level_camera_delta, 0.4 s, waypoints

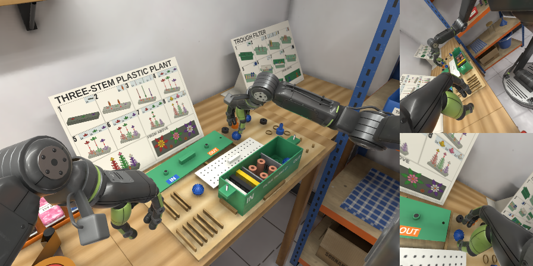R 126 543 773, 0 100 0, -39 1 92, 38, tips 15 20 125, 24 73 126, 6 74 125, -10 40 66, -21 39 59. L -101 412 284, 1 100 0, -73 0 -68, 20, tips 15 -30 124, 24 -64 126, 6 -65 126, -10 -40 66, -21 -39 60. Base. Camera 614, 0 60 80, 100 0 0

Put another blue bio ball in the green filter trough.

R500502501500500500501t500500500i500499500r500500499l499500500 L500500500500500500499t500500500i500501500m500500500r500500500l500500500 B500500500
